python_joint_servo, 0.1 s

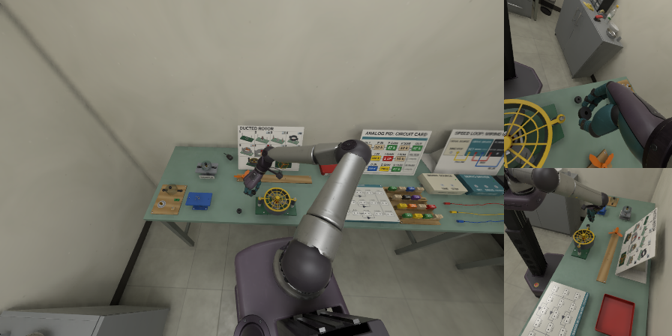R joints 43 78 57 92 -34 56 -101, 464 54 150, 1 -1 -100, -48 88 -1, 21, tips 15 28 124, 24 64 126, 6 63 125, -10 43 56, -22 42 51. Torso joints 882. Base. Head -10 52. Camera 17 139 941, 61 -11 -79, -17 -99 0
arm.servo_j([0.747, 1.363, 0.990, 1.612, -0.589, 0.981, -1.766])
arm.gripper.move(0.021)
arm.move_thumb(0.015, 0.028, 0.124)
arm.move_index(0.024, 0.064, 0.126)
arm.move_middle(0.006, 0.063, 0.125)
arm.move_ring(-0.010, 0.043, 0.056)
arm.move_little(-0.022, 0.042, 0.051)
torso.move(0.882)
base.move(0.000, 0.000, 0.000)
head.move(-0.173, 0.907)

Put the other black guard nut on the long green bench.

arm.servo_j([0.694, 1.290, 0.867, 1.762, -0.493, 0.394, -1.256])
arm.gripper.move(0.006)
arm.move_thumb(0.017, 0.045, 0.119)
arm.move_index(0.022, 0.054, 0.122)
arm.move_middle(0.006, 0.056, 0.122)
arm.move_little(-0.021, 0.042, 0.051)
head.move(-0.171, 0.905)
